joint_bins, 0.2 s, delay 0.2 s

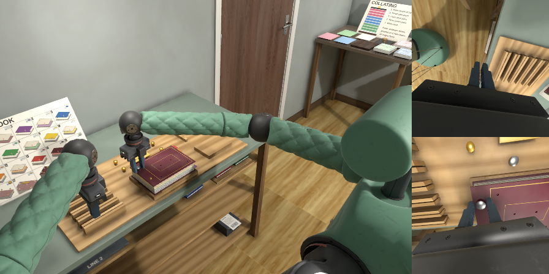R joints 78 11 -74 74 74 -100 52, 892 97 892, 0 0 -100, 12 -99 0, 28. L joints 114 65 -109 115 100 -88 -42, 687 374 1004, 1 0 -100, 100 0 1, 6. Torso joints 581. Base. Camera -32 616 1733, 60 -57 -56, -70 -72 -1

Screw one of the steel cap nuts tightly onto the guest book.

132 129 121 128 134 133 47 65 128 128 128 128 128 128 128 18 127 128 128 128
